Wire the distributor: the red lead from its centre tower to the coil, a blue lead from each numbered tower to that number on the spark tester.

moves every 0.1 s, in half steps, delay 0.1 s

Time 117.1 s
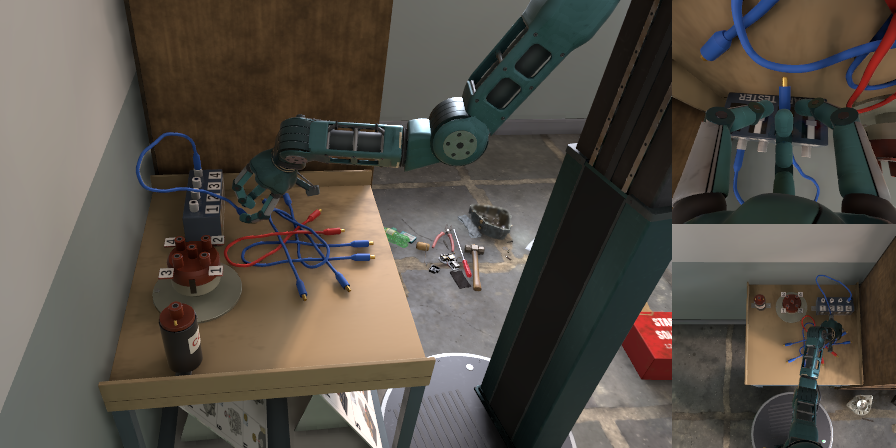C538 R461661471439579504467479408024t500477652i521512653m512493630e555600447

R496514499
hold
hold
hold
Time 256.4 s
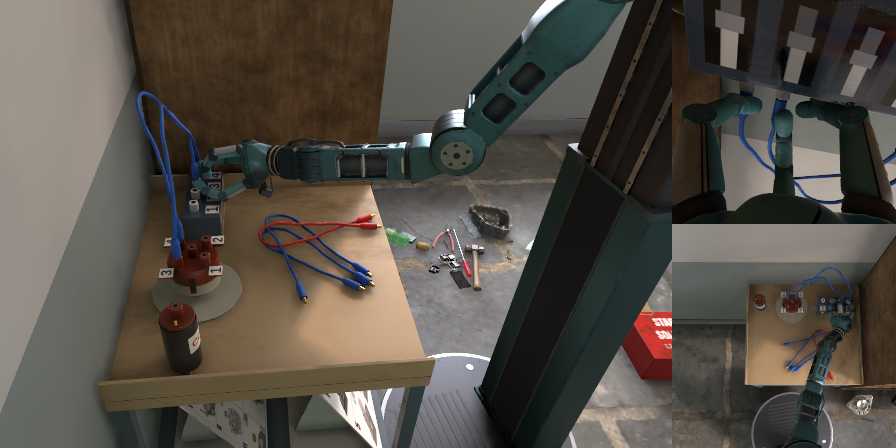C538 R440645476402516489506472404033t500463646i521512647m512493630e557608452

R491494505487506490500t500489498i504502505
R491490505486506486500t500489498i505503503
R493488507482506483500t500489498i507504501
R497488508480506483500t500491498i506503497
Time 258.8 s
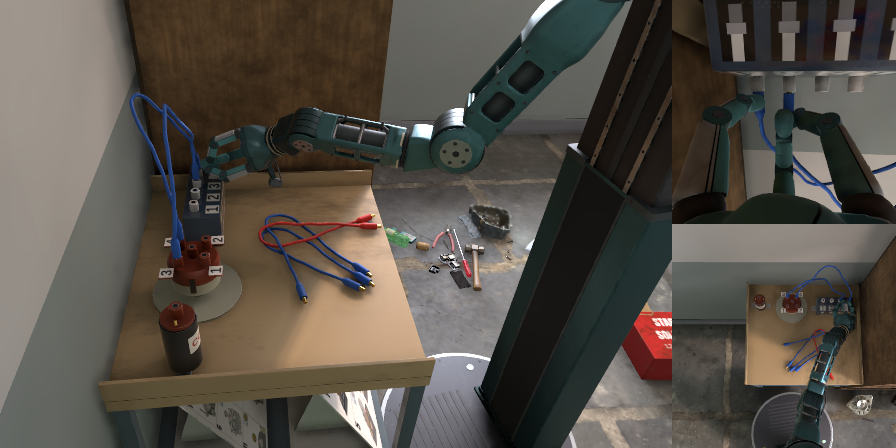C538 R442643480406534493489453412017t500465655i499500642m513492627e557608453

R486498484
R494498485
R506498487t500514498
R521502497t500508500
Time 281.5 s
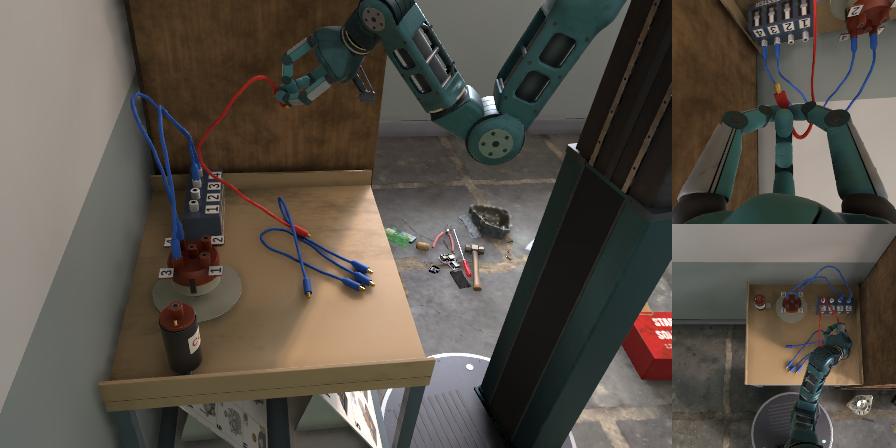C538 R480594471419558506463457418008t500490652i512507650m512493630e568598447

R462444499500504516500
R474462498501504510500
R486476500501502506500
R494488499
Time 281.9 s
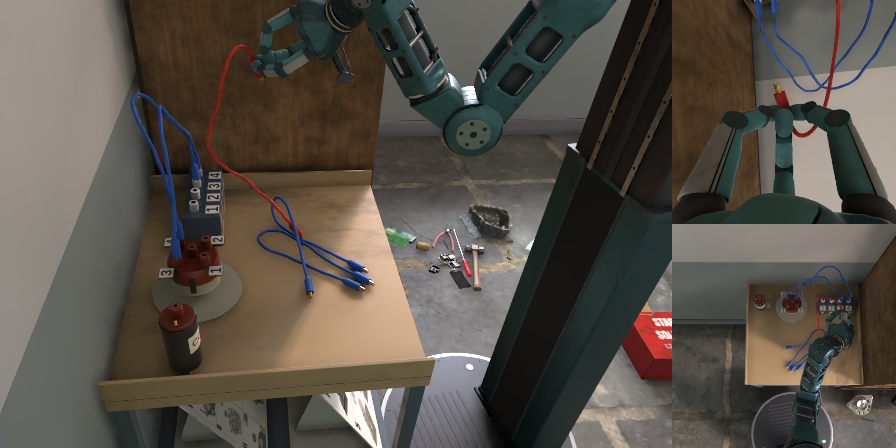C538 R472583470414549509465453419008t500490652i512507650m512493630e559595447

R498496500500500502500
hold
hold
hold
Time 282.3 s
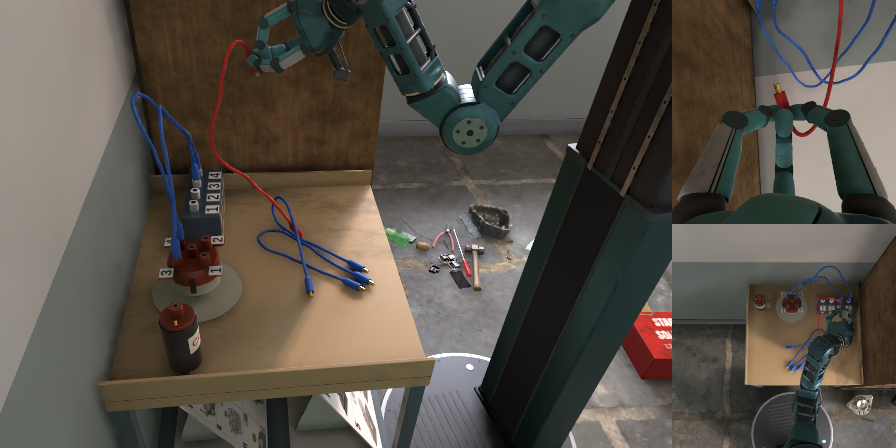C538 R471581470413548510465453419008t500490652i512507650m512493630e558595447

R505502497500496502500
R510506489500490502500
R519512480498482502500
R526518469497472504500
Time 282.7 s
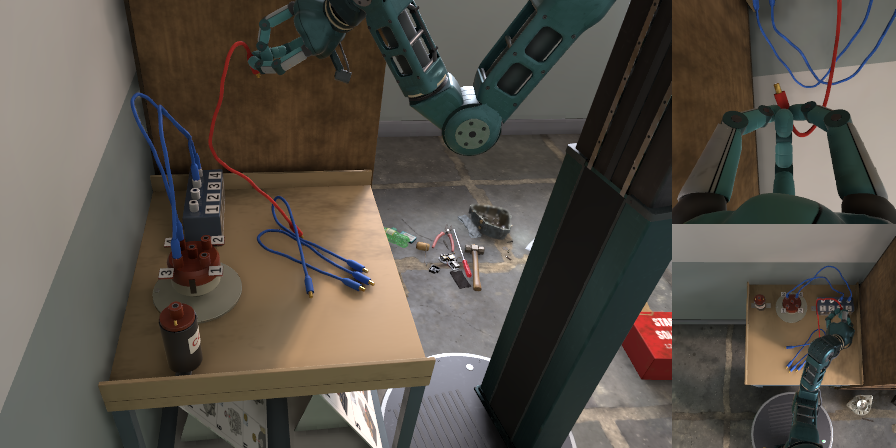C538 R471582469412548507468452418008t500490652i512507650m512493630e560595447

R536524458497462506500
R543528451497454508500
R548530446495448507500
R548532442495446507500
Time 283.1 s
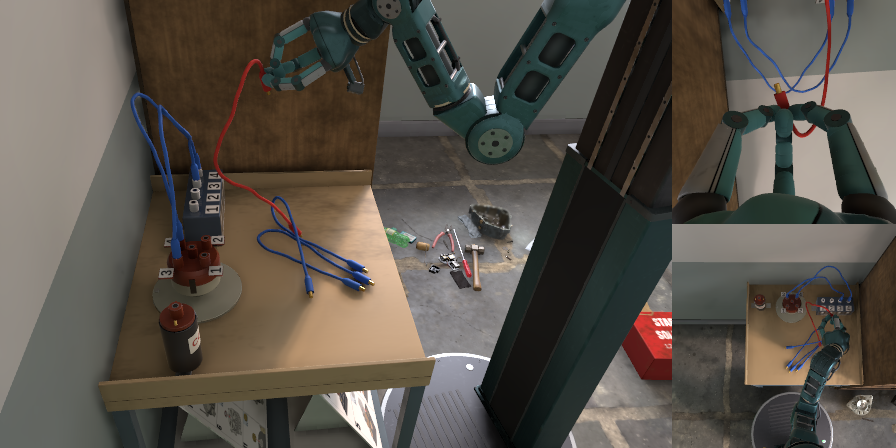C538 R478586461412545484490450414008t500490652i512507650m512493630e572600447

R548536442497448506500
R548540444500452502500
R547544448506458499500
R549550452511462493500
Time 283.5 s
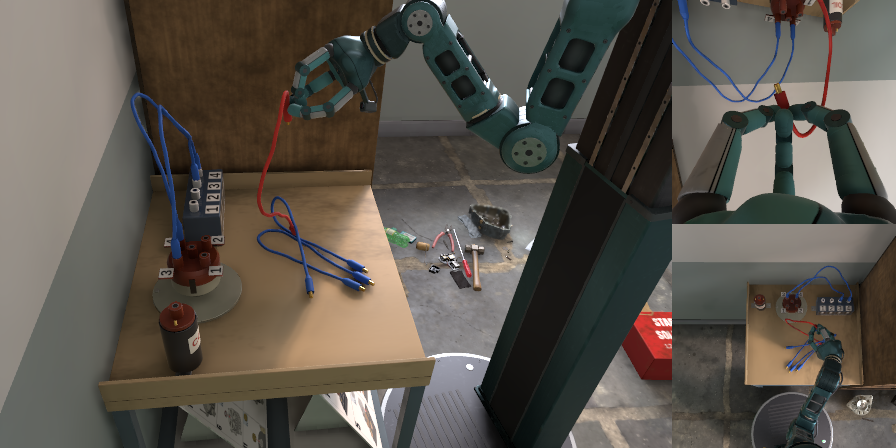C538 R488594448422541453523449417008t500490652i512507650m512493630e586602446

R551554454515468490500
R548554458518472486500
R541548465518478488500
R532540474515482490500
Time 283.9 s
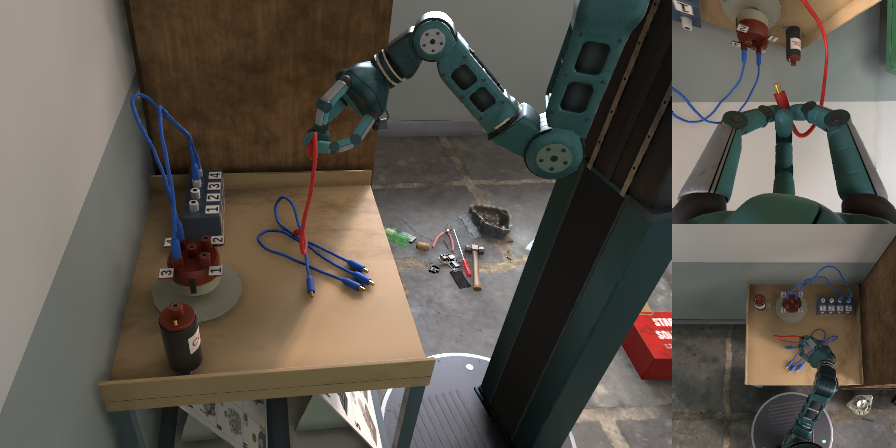C538 R499604439437551441539455420008t500490652i512507650m512493630e595602444

R523528483511488491500
R514518488507492495500
hold
hold
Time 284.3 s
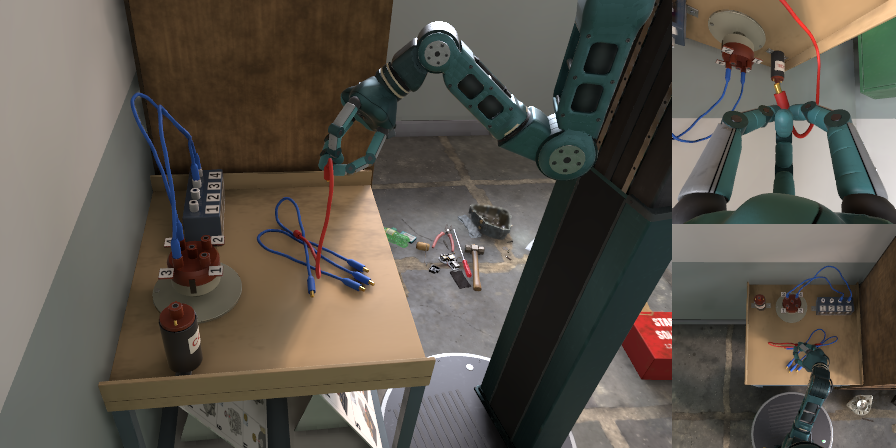C538 R504611434446560440544460420008t500490652i512507650m512493630e599602443

R500500500
hold
hold
hold
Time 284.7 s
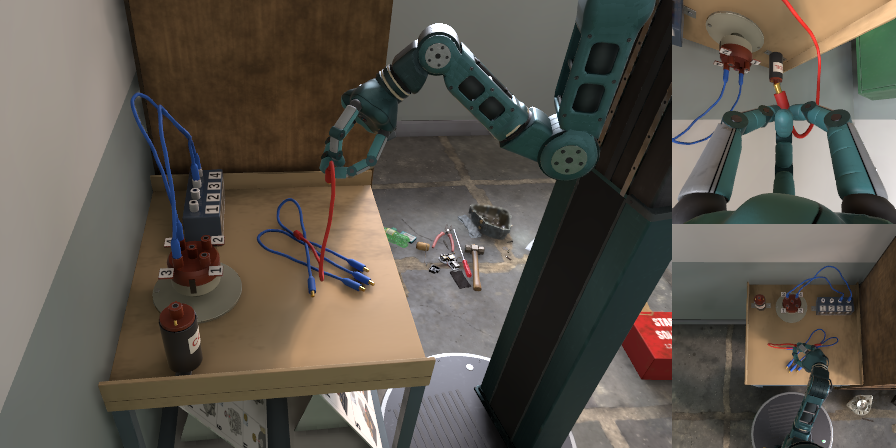C538 R504611434447560440545460420008t500490652i512507650m512493630e599602443

hold
R494494501496500499500
R488486502492502499500
R475476505484502496500
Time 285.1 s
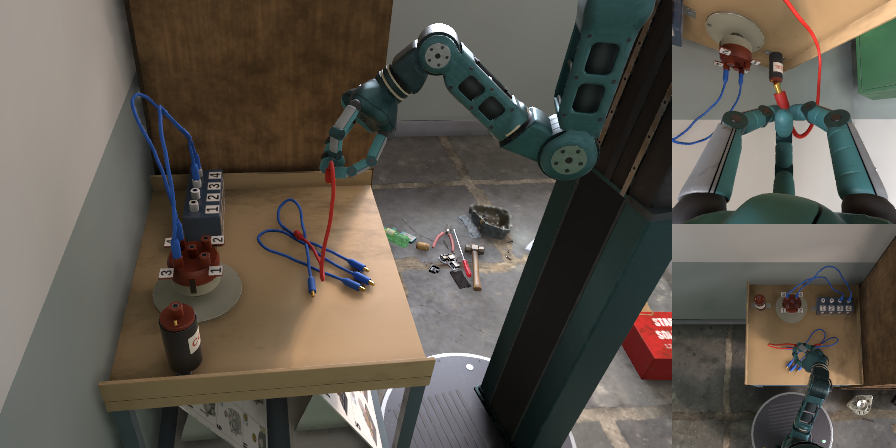C538 R504611434447559439545459421008t500490652i512507650m512493630e599602443

R465468507478500495500
R448454509471500494500
R438442510467500491500
R430436507469498492500
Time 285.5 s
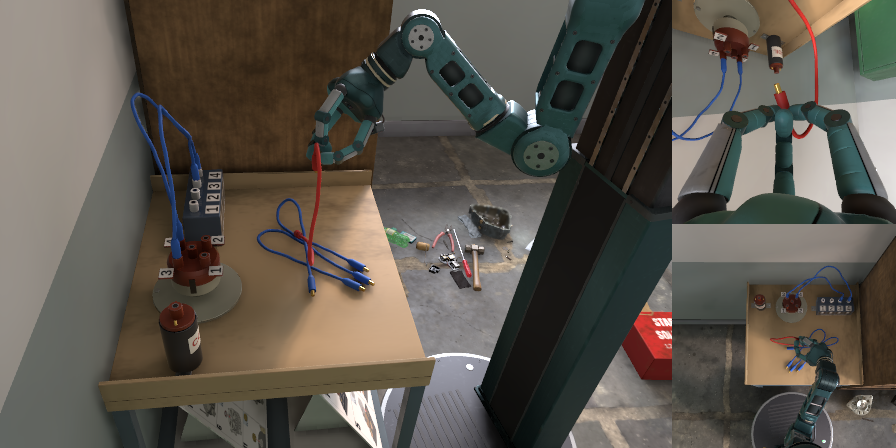C538 R497604435448551432543447427008t500490652i512507650m512493630e587602446

R427434504475496495500
R425436500482496496500
R430440496488496496500
R440450494
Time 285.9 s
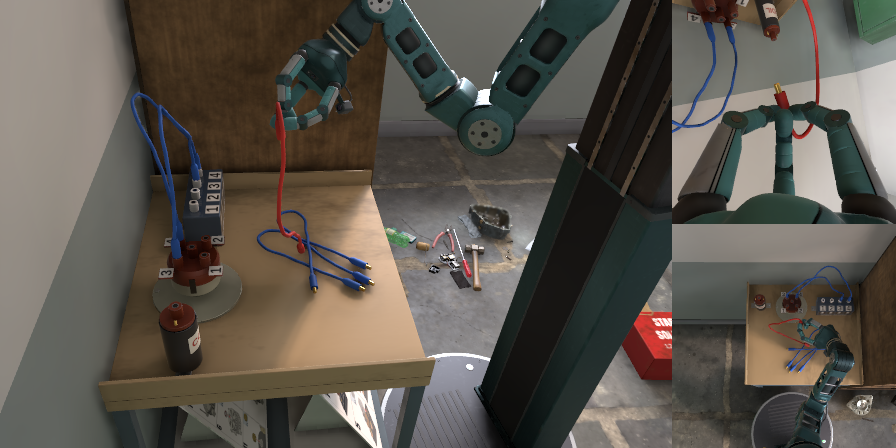C538 R482591436451540422541432439008t500490652i512507650m512493630e566597453

R452460494498498500500
R469474494
R480484497
R490492499
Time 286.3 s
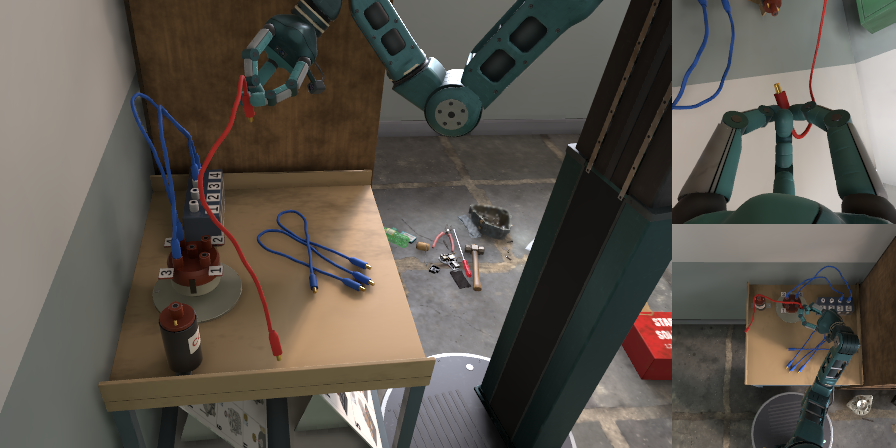C538 R472582434454539420542430442008t500490652i512507650m512493630e554592456

hold
hold
hold
hold
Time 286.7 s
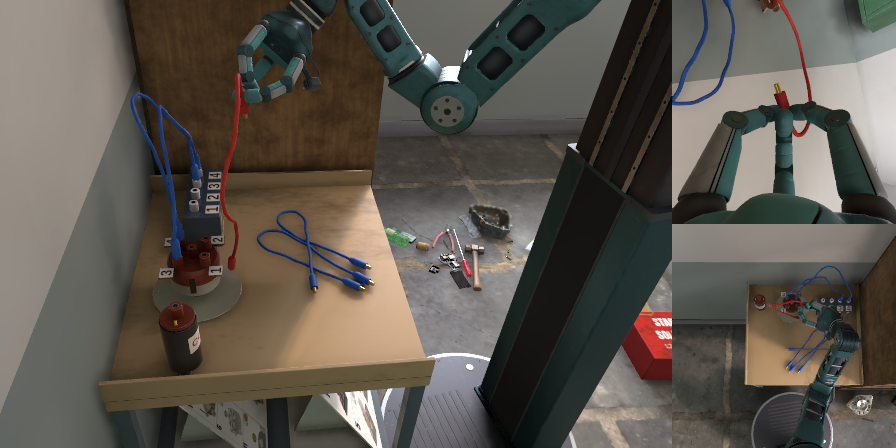C538 R471582434453539420542430442008t500490652i512507650m512493630e552591456

hold
hold
hold
hold
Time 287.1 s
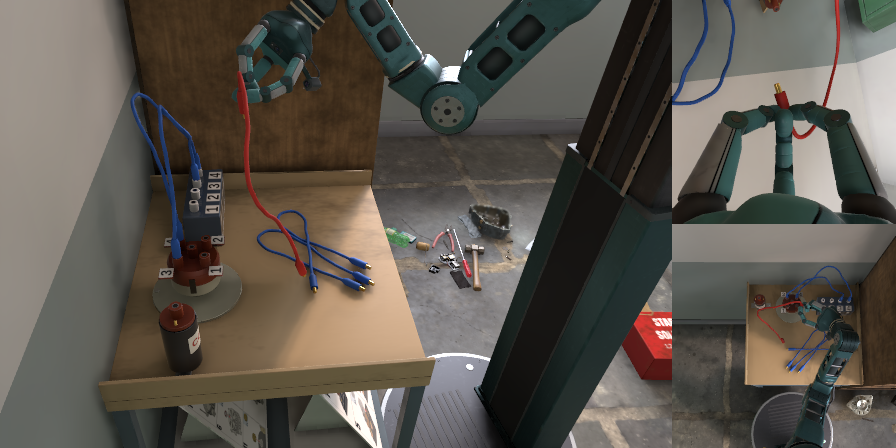C538 R471582434453539420542430442008t500490652i512507650m512493630e552591456

hold
hold
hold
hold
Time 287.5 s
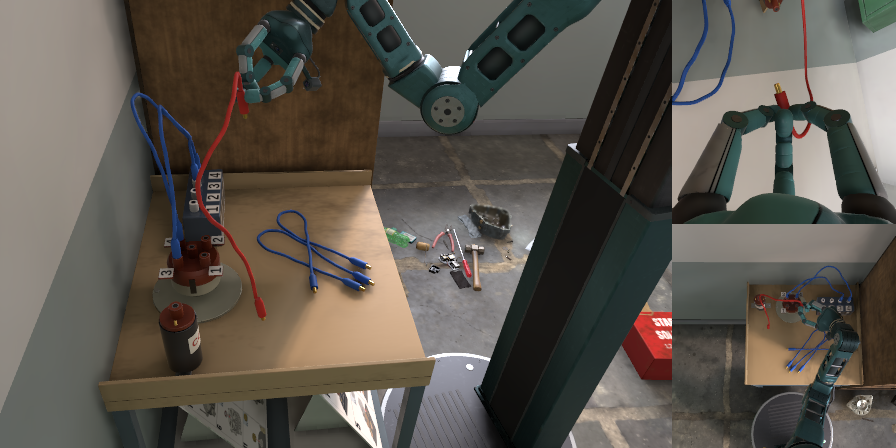C538 R471582434453539420542430442008t500490652i512507650m512493630e552591456

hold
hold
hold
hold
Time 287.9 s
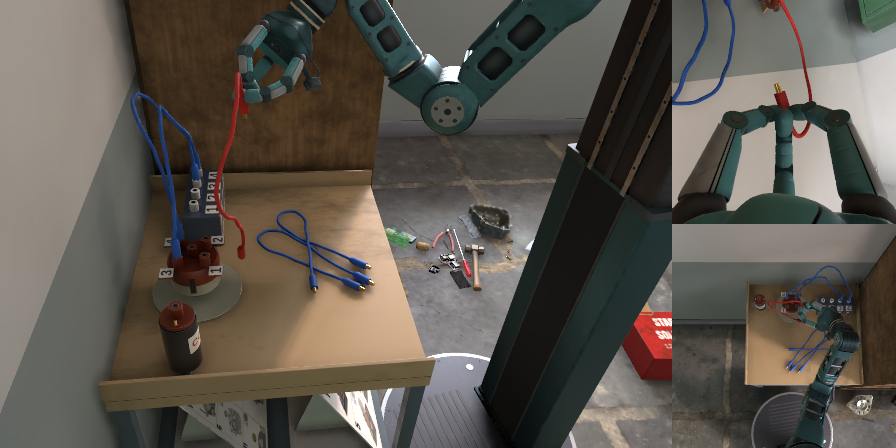C538 R471582434453539420542430442008t500490652i512507650m512493630e552591456

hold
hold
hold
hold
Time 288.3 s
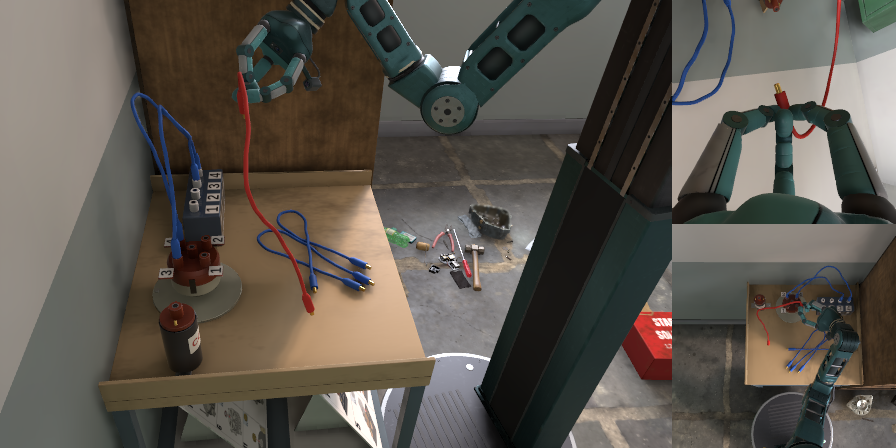C538 R471582434453539420542430442008t500490652i512507650m512493630e552591456

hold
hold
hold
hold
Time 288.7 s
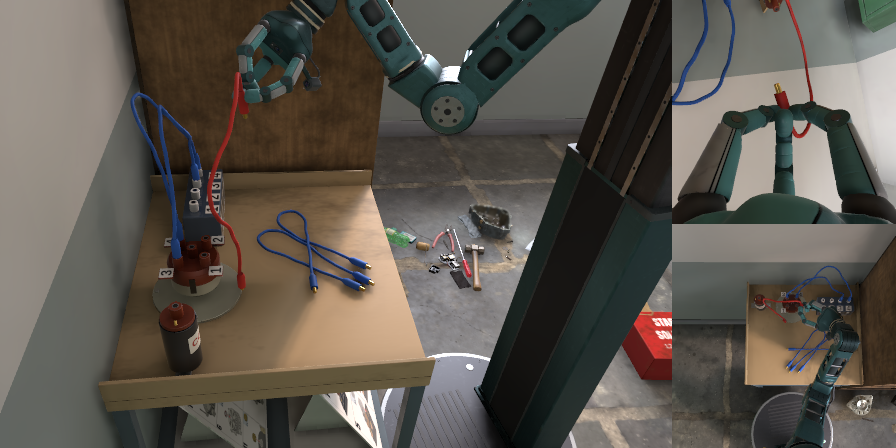C538 R471582434453539420542430442008t500490652i512507650m512493630e552591456

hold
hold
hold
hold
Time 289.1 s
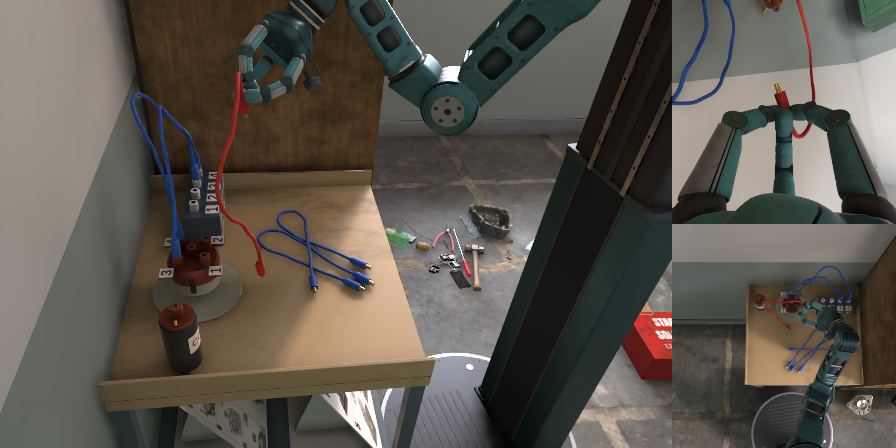C538 R471582434453539420542430442008t500490652i512507650m512493630e552591456

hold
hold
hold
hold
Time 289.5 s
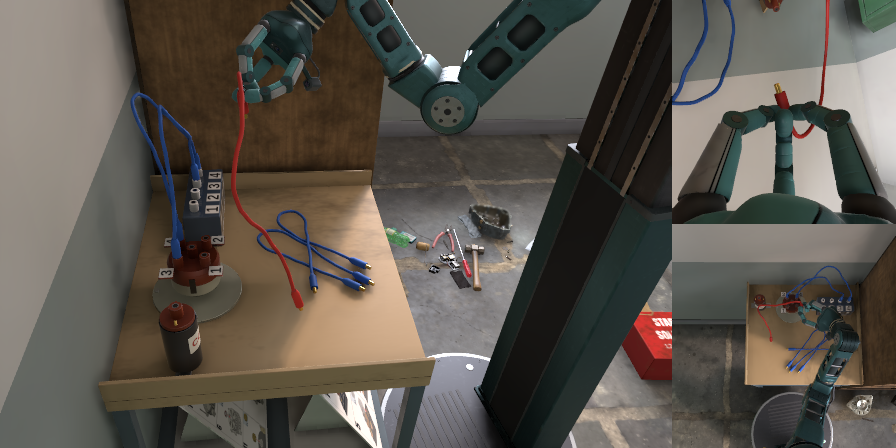C538 R471582434453539420542430442008t500490652i512507650m512493630e552591456

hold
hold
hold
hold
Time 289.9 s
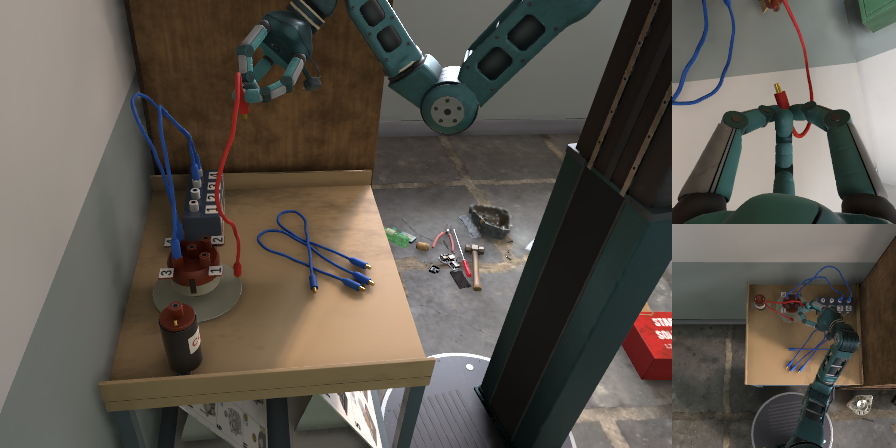C538 R471582434453539420542430442008t500490652i512507650m512493630e552591456

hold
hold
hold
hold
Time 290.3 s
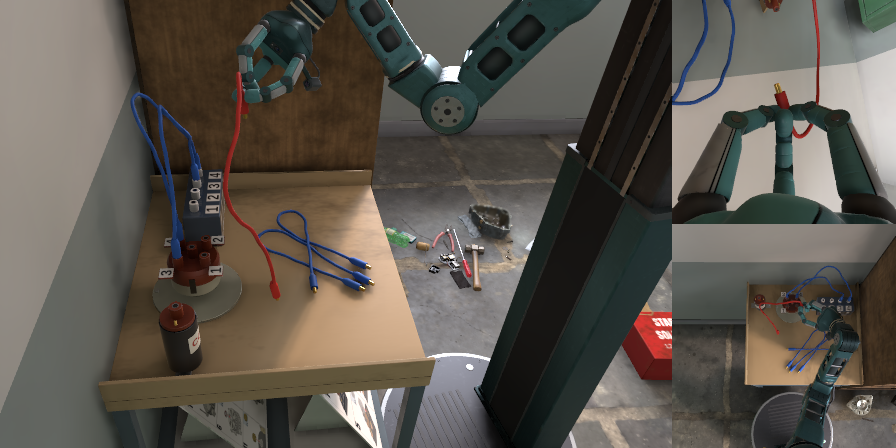C538 R471582434453539420542430442008t500490652i512507650m512493630e552591456

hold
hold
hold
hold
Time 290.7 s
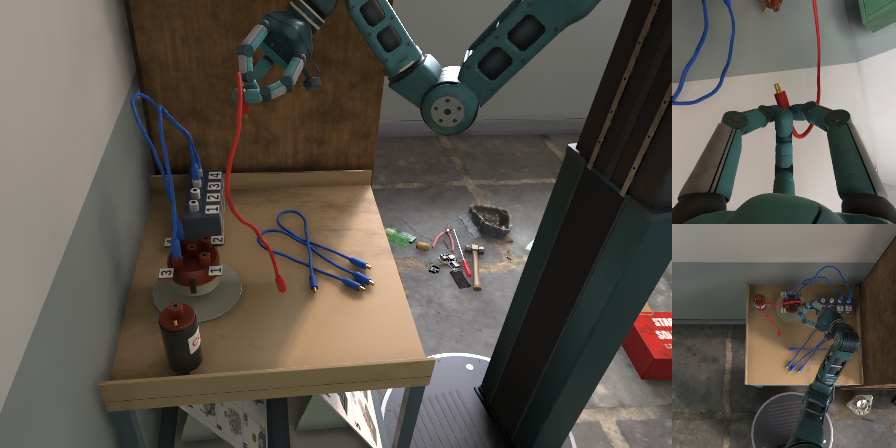C538 R471582434453539420542430442008t500490652i512507650m512493630e552591456

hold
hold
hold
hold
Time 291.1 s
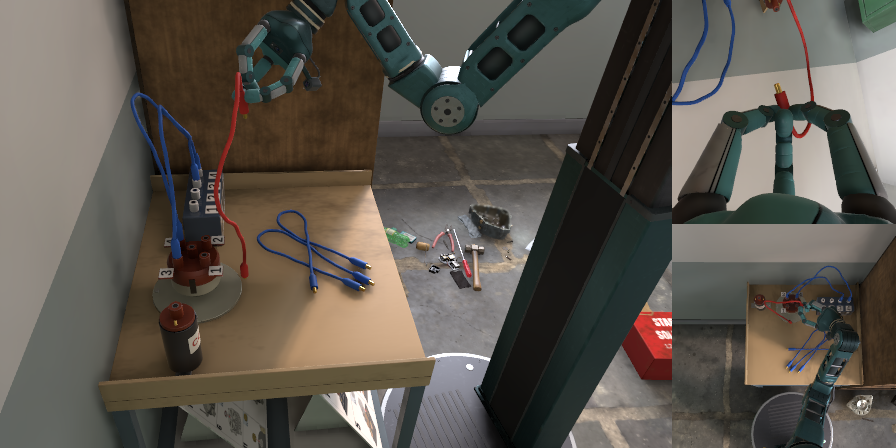C538 R471582434453539420542430442008t500490652i512507650m512493630e552591456

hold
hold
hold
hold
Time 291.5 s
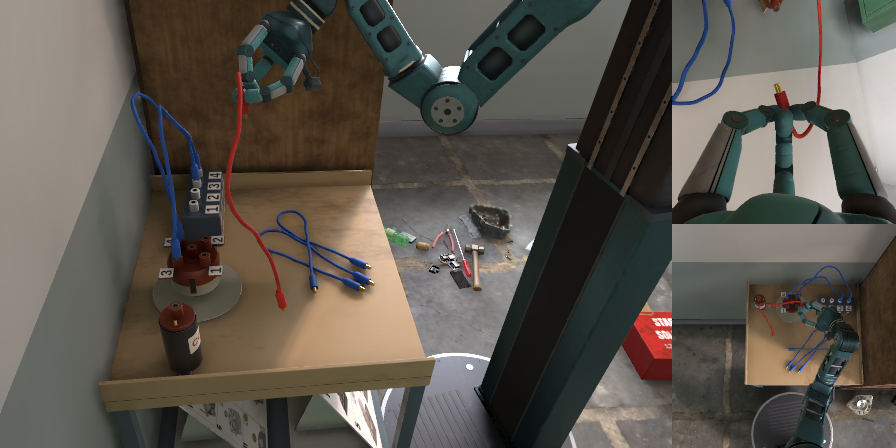C538 R471582434453539420542430442008t500490652i512507650m512493630e552591456

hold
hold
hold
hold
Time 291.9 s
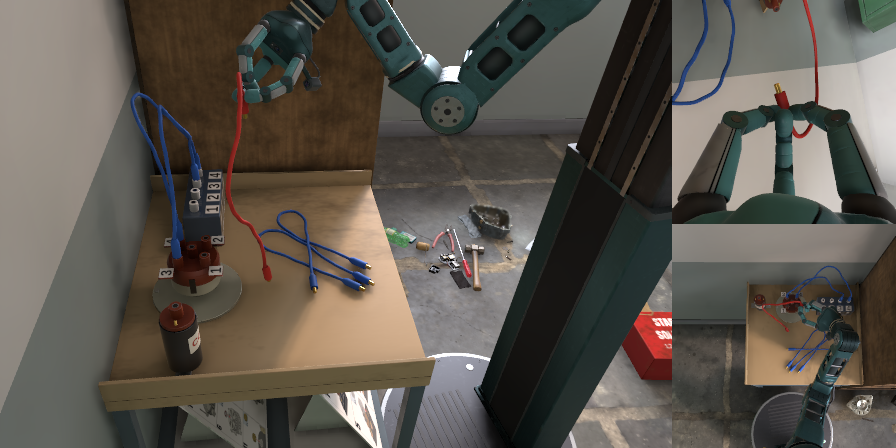C538 R471582434453539420542430442008t500490652i512507650m512493630e552591456

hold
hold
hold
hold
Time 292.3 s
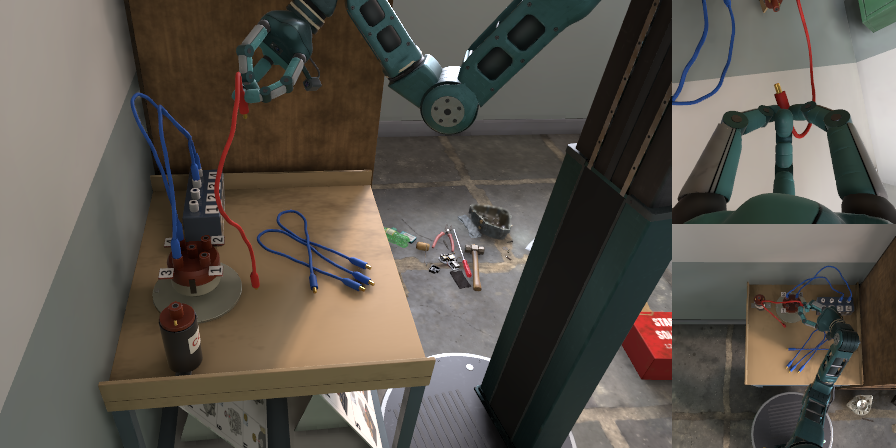C538 R471582434453539420542430442008t500490652i512507650m512493630e552591456

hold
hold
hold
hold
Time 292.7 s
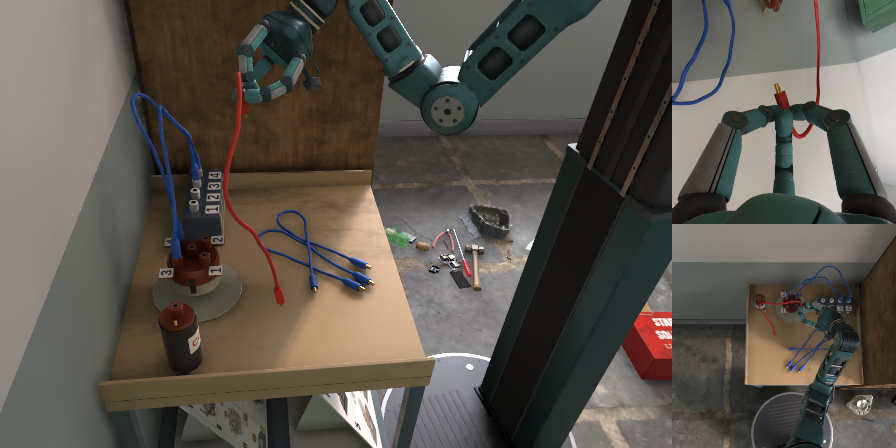C538 R471582434453539420542430442008t500490652i512507650m512493630e552591456

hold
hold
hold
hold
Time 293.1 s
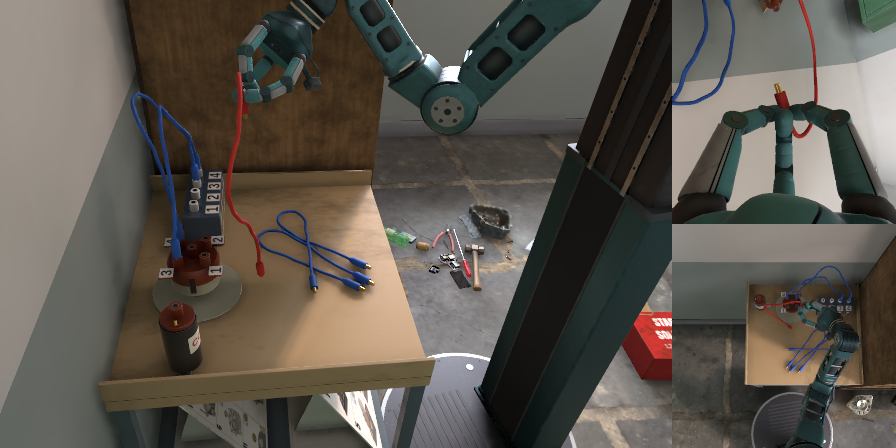C538 R471582434453539420542430442008t500490652i512507650m512493630e552591456

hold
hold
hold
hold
